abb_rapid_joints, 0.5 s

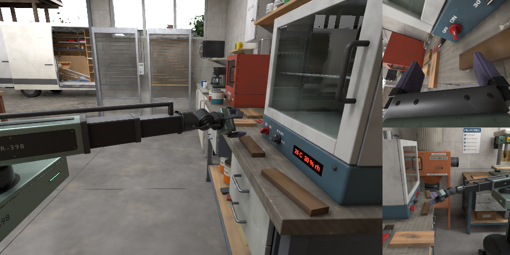R joints -25 125 125 18 -12 -146, 795 364 998, 86 48 -20, 15 -61 -78, 94. Torso joints 565. Base. Camera 562 -489 1227, 4 96 -28, 100 -4 1
MoveAbsJ [-25.2,125.0,125.0,18.3,-12.2,-145.9], vmax, fine, tool0;
g_MoveTo 94.0;
Set_torso [565.2];
Set_base [0.0,0.0,0.0];

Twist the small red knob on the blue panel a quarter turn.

Stop;
